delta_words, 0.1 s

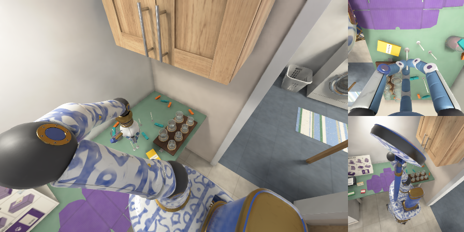R -214 618 354, 0 100 0, -42 0 91, 0, tips 0 -6 147, 9 5 146, -6 4 147. Base. Head -54 50. Camera 1592, 0 77 64, 100 0 0

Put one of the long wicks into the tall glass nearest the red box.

R right 16 up 1 away 13t500502499i496498498m504498498 B500500500
